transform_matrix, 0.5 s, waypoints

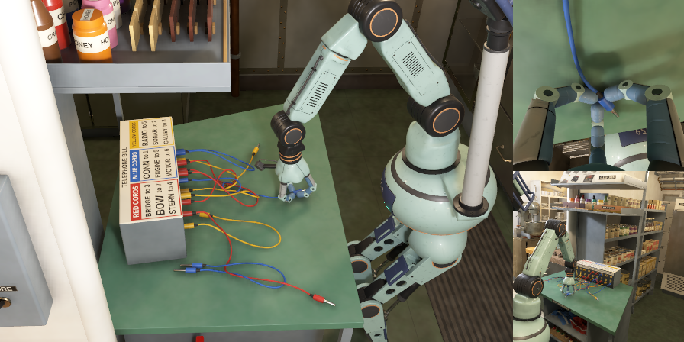R 354 96 0, -13 -4 -99, -66 -74 12, 11, tips 0 -9 131, 15 9 132, -13 6 131. Base. Camera 521 1277 1112, -4 -76 -65, -100 3 2
matrix: 0.737 -0.662 -0.132 0.354 -0.672 -0.740 -0.040 0.096 -0.071 0.119 -0.990 0.000; gripper: 0.011; thumb: 0.000 -0.009 0.131; index: 0.015 0.009 0.132; middle: -0.013 0.006 0.131
base: 0.000 0.000 0.000

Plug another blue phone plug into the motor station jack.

matrix: 0.857 -0.501 -0.121 0.363 -0.511 -0.857 -0.065 0.081 -0.071 0.118 -0.990 0.046; gripper: 0.000; thumb: 0.000 0.002 0.123; index: -0.002 -0.001 0.118; middle: 0.003 -0.002 0.120
